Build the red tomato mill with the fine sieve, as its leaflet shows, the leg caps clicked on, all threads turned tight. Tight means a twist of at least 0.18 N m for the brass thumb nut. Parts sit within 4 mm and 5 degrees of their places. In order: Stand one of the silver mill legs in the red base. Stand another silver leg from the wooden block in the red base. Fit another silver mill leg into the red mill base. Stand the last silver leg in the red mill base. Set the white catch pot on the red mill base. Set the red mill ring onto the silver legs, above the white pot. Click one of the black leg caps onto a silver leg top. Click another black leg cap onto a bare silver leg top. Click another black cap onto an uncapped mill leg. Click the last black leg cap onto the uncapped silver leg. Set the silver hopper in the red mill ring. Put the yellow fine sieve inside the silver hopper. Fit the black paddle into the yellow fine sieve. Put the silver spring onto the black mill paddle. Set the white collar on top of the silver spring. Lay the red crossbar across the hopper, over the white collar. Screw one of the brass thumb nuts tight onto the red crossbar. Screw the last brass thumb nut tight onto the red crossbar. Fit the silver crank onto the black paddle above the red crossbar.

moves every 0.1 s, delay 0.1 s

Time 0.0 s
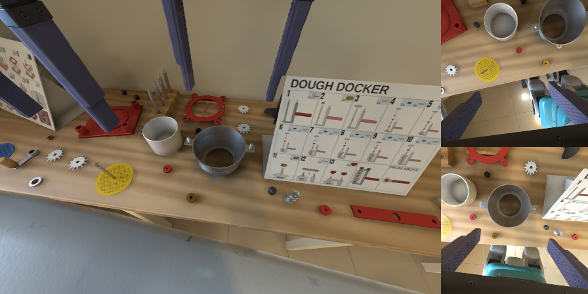C554 R504537307500600500597500477128e568482270 L444538292500600500597500477128e380486256 E512553

hold
E510497
E535490
E569480
E597472
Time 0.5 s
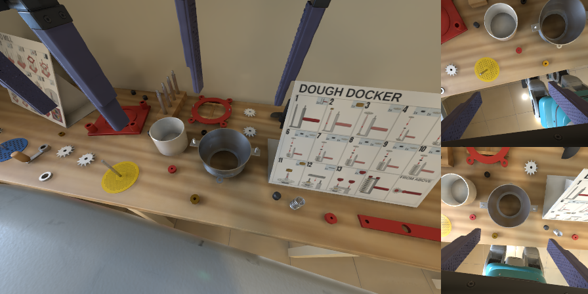C552 R513537306500600500594500465128e572483261 L452538298500600500594500465128e384486270 E520551

E609469
E602471
E576478
hold
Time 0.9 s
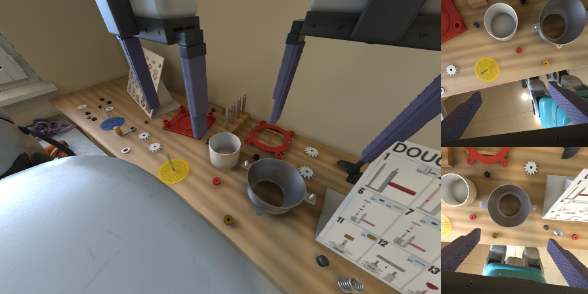C545 R544540291500600500570500429128e578485225 L485541310500600500570500429128e412489314 E545544

hold
hold
hold
hold
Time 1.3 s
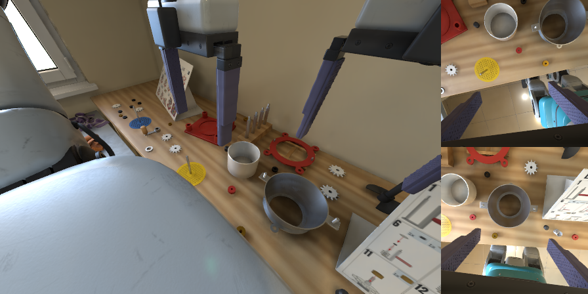C543 R548540288500600500565500424128e578486220 L491541311500600500565500424128e417489319 E549543

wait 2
E496500
E479500
E453500
E423500
E394500
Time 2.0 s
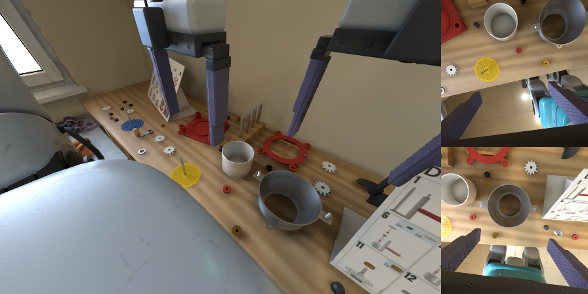C543 R540540293500600500574500433128e578486230 L481541309500600500574500433128e407489308 E542543

E370500
E352500
E342500
E339500
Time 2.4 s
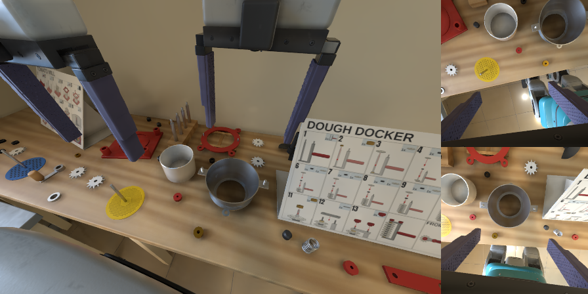C543 R499540305500600500599500483128e565486272 L441541286500600500599500483128e379489246 E509543

E345500
E358500
E379500
E405500
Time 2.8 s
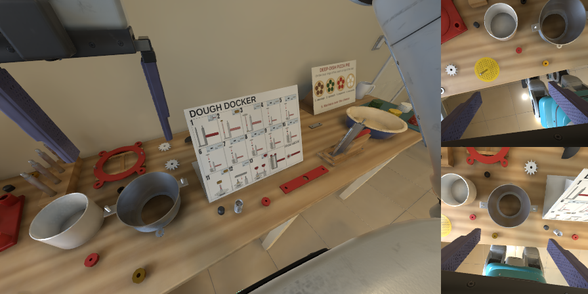C543 R452540288500600500588500548128e524486304 L418541237500600500588500548128e395489167 E471543

E437500
hold
hold
hold
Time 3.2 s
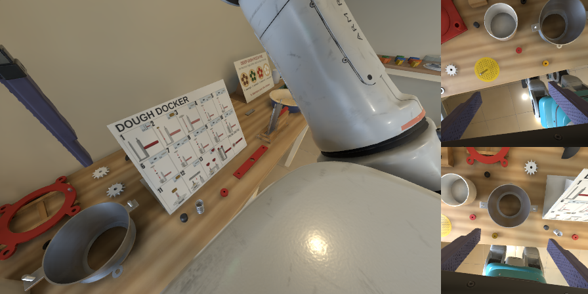C543 R438540273500600500571500570128e503486308 L419541215500600500571500570128e415489141 E455543

hold
hold
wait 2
B497500500
B486500500
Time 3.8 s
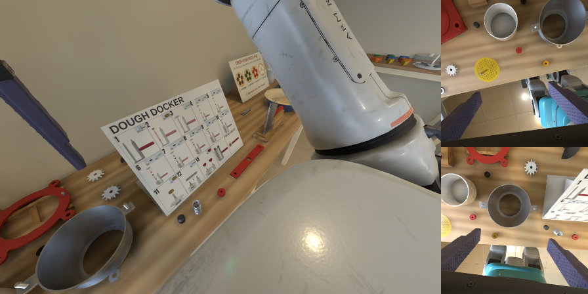C544 R437540273500600500571500571128e503486308 L419541214500600500571500571128e416489140 E454543

B471500500
B457500500
B449500500
B446500500
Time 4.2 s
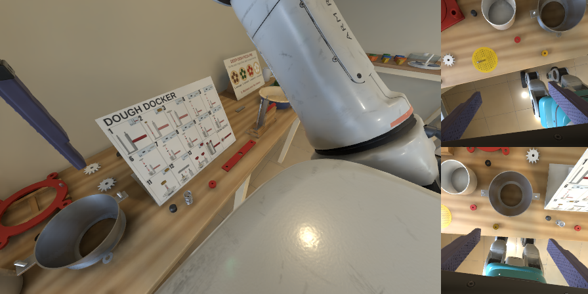C543 R437540273500600500571500571128e502486308 L419541214500600500571500571128e416489141 E454543

B448500500
B456500500
B468500500
B484500500
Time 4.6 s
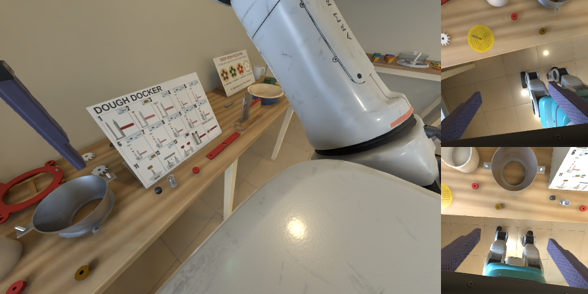C543 R437540273500600500571500571128e502486308 L419541214500600500571500571128e416489141 E454543

B497500502
B503500506
B504500513
B504500520
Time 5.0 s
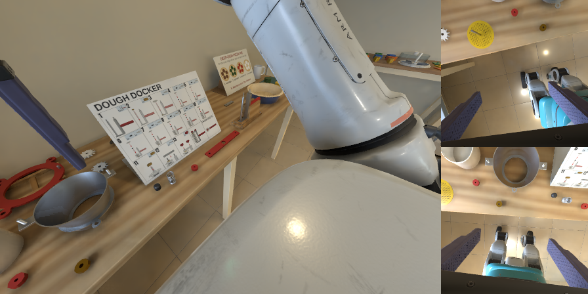C544 R437540273500600500571500571128e503486308 L419541214500600500571500571128e416489140 E454543

B504500526
B504500532
B505500538
R500500499 L500500499 B506500543
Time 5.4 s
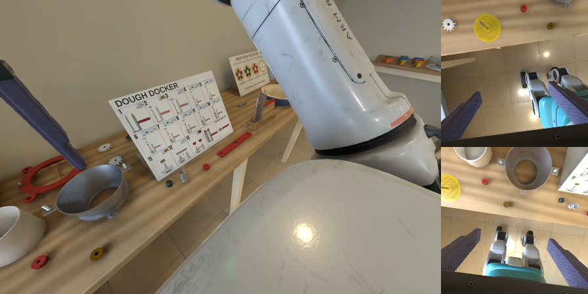C544 R437540273500600500571500571128e503486308 L419541214500600500571500571128e416489141 E454543

B507501548
B508501554
B509501559
L500500499 B509500563
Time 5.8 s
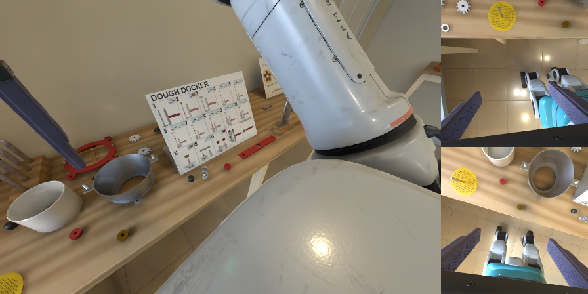C543 R437540273500600500571500571128e502486308 L419541214500600500571500571128e416489140 E454543

B510500567
R500500499 B510501570
B511501574
R499500499 B512501577
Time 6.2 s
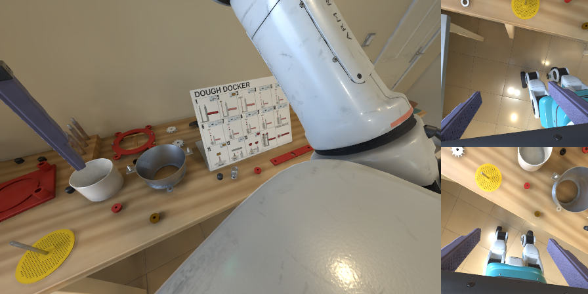C543 R437540272500600500571500571128e502486308 L419541214500600500570500571128e416490140 E454543

B512501579
B512501580
B512501581
B512501582
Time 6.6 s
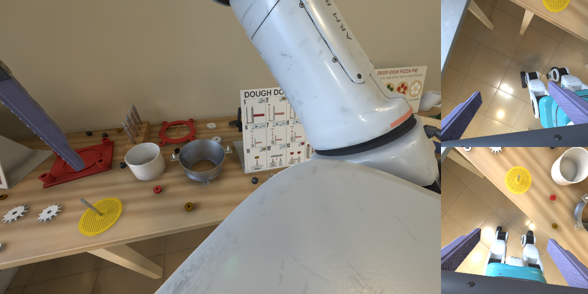C543 R437540272500600500571500571128e502486307 L419541214500600500571500571128e416490140 E454543

B512501583
B512501583
B512501582
B512500580
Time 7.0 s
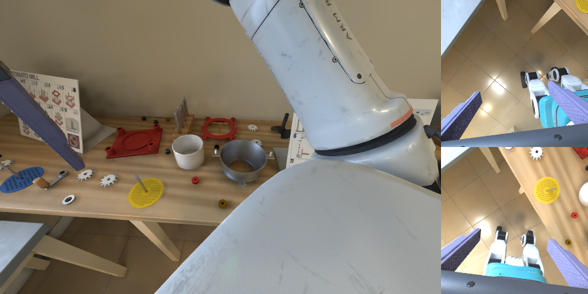C543 R437540272500600500571500571128e502486307 L419541214500600500571500571128e416490140 E454543

B512500579
B512501577
B511501574
B511501570
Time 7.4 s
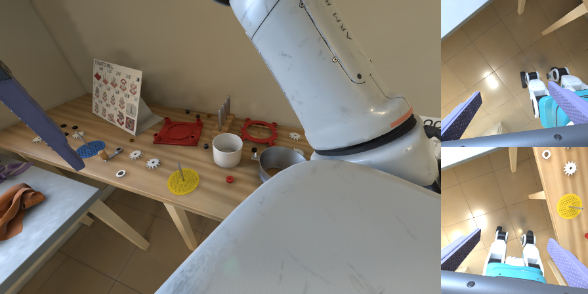C543 R437540272500600500571500571128e502486307 L419541214500600500571500571128e416490140 E454543

B510501567
B509500563
B509500559
B508500554
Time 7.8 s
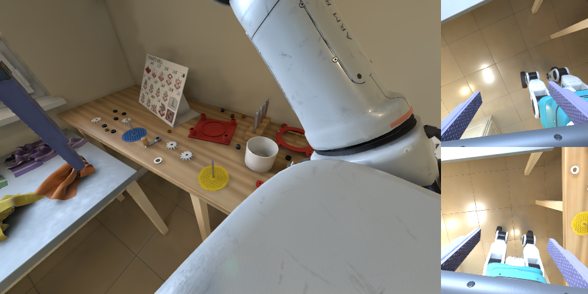C543 R437540272500600500571500571128e502486308 L419541214500600500571500571128e416490140 E454543

R500500501 B507501549
B507501543
B506500538
L500500501 B505500532
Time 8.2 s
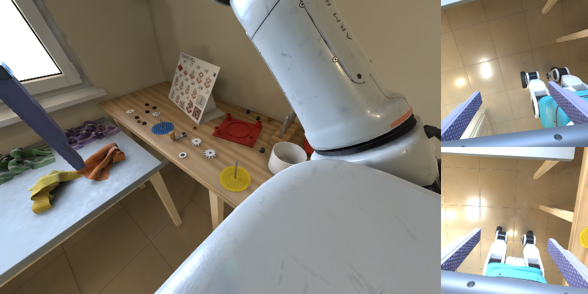C543 R437540273500600500571500571128e503486308 L419541214500600500571500571128e416490140 E454543

B504500526
B503500519
B502500513
R501500501 L500500501 B501500507
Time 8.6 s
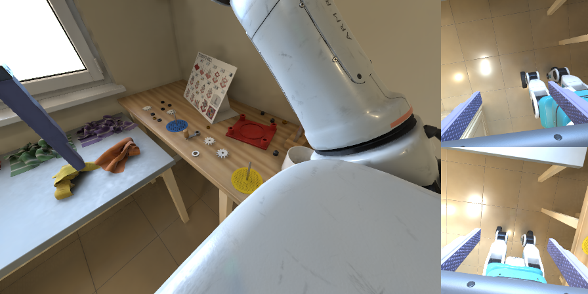C543 R437540273500600500571500571128e502486308 L419541214500600500571500571128e416489140 E454543

hold
hold
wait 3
R500500501
R501499503499500500500
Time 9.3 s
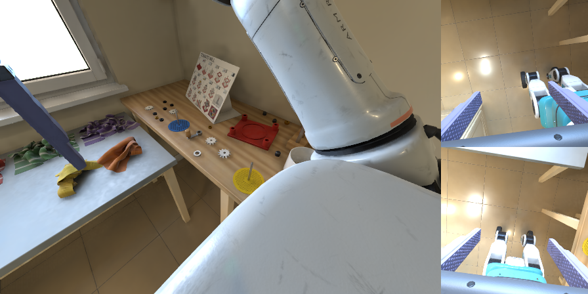C543 R437540273500600500571500571128e503486308 L419541214500600500571500571128e416489141 E454543

R501498505498500501500
R501498508496500501500
R502497511495499501500
R503497514495499502500e509509519
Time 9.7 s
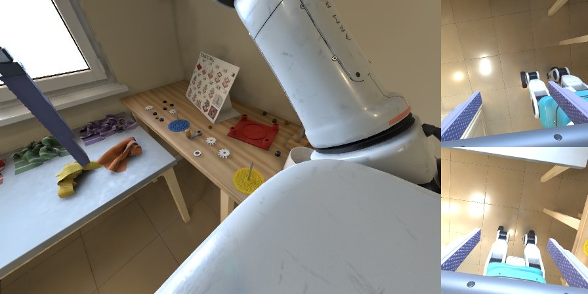C543 R438540276499600496570504571128e505487312 L419541214500600500571500571128e416489141 E454543

R505497518494500503500e512512523
R506497522493500503500e515514524
R506497524492500503500e517515525
R508498527492500504500e519517526
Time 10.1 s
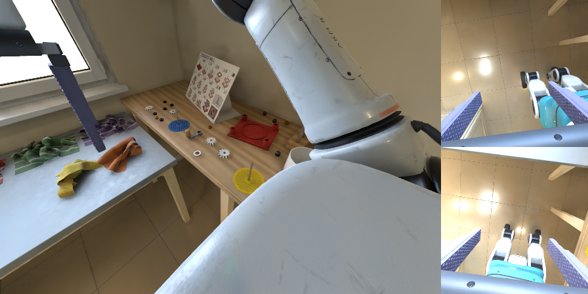C543 R440538284494599486569514571128e512493323 L419541214500600500571500571128e416489141 E454543

R510499531492501505500e523520527
R512501535492502505500e526523527
R515503538492502505500e529525526
R518505541492503506500e533528525
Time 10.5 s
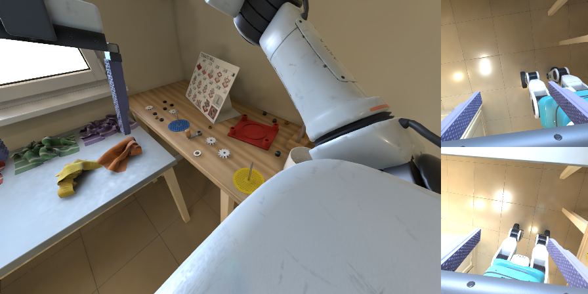C543 R445538298486595473569529566128e524503335 L419541214500600500571500571128e416489141 E454543

R521507543493504506500e537528522
R525509544493505506500e540528518
R529512545494505506500e543528514
R533515546496506506500e546529510
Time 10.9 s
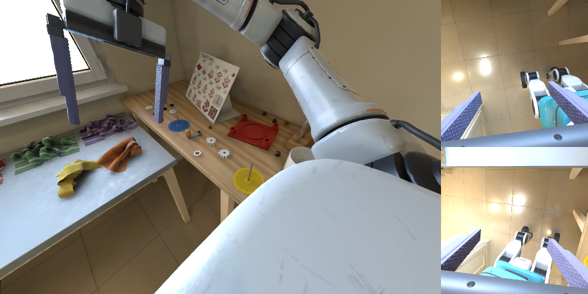C543 R455542318475590464570543558128e542516343 L419541214500600500571500571128e416489141 E454543

R537517545497507505500e548528505
R542519544498508504500e549527500
R547520542500509503500e550524495
R551520539501510503500e553520489
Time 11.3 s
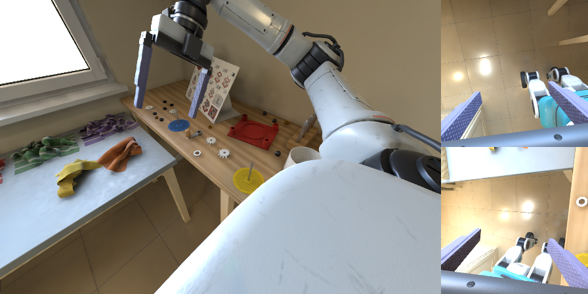C543 R473549338463586464572551548128e565528343 L419541214500600500571500571128e416489141 E454543

R554520536502510502500e552517484
R558520532504509500500e548514481
R560518527505509498500e547509476
R562516523505510496500e544503472
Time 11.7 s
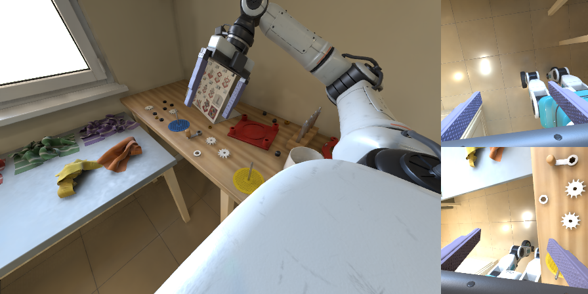C543 R498558353456586474577551539128e587535334 L419541214500600500571500571128e416489140 E454543

R563513519506510495500
R563510515507509494500
R561507510507508493500e533492466 Le500500499
R559505506506507492500e530486464
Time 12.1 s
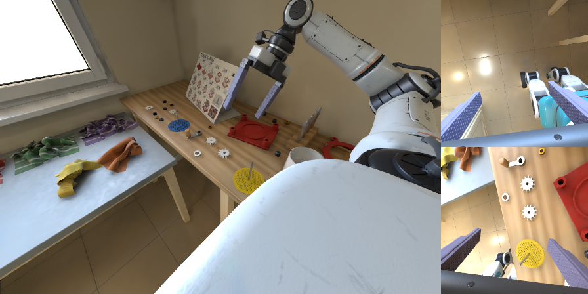C543 R526564360459591488585542531128e604533319 L419541214500600500571500571128e416489141 E454543

R557501503506507491500e525484465
R554497500507506491500e521486466
R550495498506505490500e516484469
R546493496505505490500e513483470
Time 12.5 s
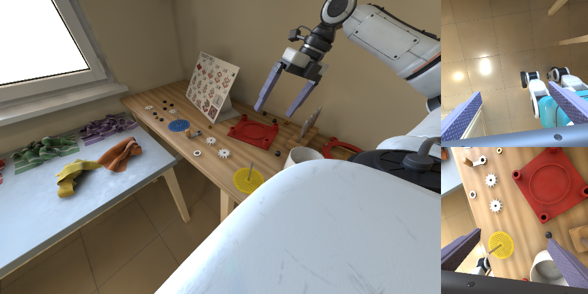C543 R551564361471596502593527526128e614526303 L419541214500600500571500571128e416489141 E454543

R541492495505504490500e510483472
R536491494505503491500e507484475
R531491494504503492500e505485477
R527491494503502492500e502485482
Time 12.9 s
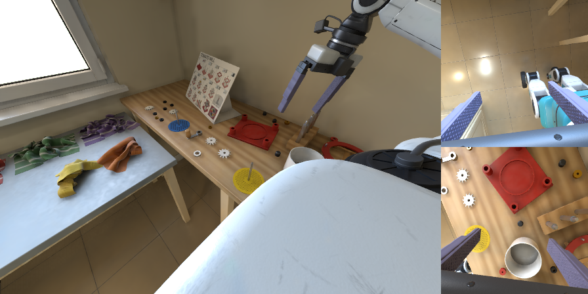C543 R569560358485598510597512522128e618519291 L419541214500600500571500571128e416489141 E454543

R522492494502502493500e501487485
R517492495502502495500e500488487
R513494497502501496500
R509496498501500497500
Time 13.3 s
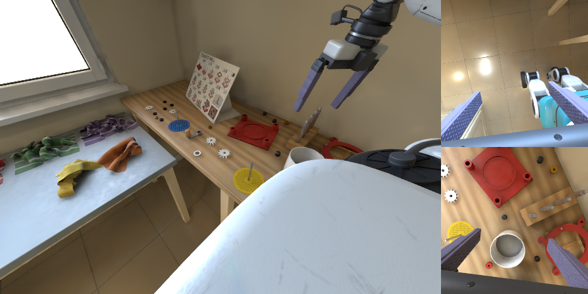C543 R578556356495599514598502519128e618514285 L419541214500600500571500571128e416489141 E454543

R504498499
hold
hold
R503508507498510499477
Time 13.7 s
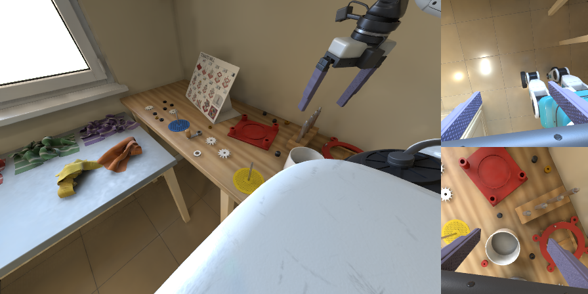C543 R579555355497599515598500519128e618514285 L419541214500600500571500571128e416489141 E454543

R506516515496520499460
R507520519495524500460
R507520519495525500460
R507520518495525501460
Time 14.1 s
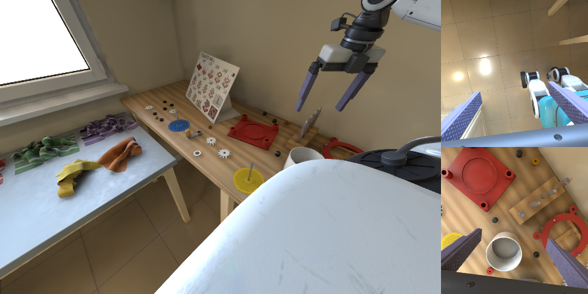C544 R582562362501600509599500490103e615512292 L419541214500600500571500571128e416489141 E454543

R507519518496524501460
R506518518496522501460
R505515515497519501460
R503509509498511501474
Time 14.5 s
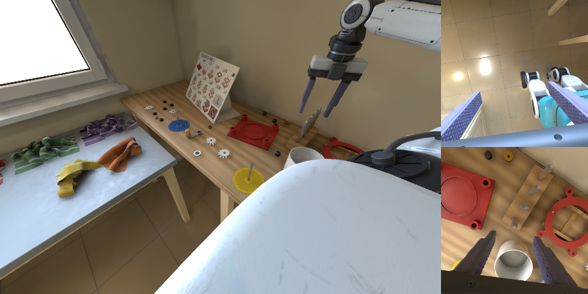C543 R585571369501600501590500456050e612513301 L419541214500600500571500571128e416489141 E454543

hold
R500500500501500500500
hold
hold
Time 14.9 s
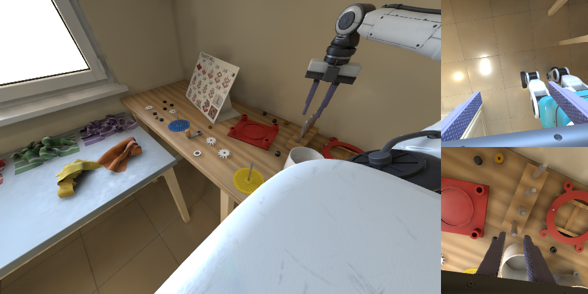C543 R585572371500600500586500450034e612514301 L419541214500600500571500571128e416489141 E454543

hold
R500513500
R500526501
R500531501
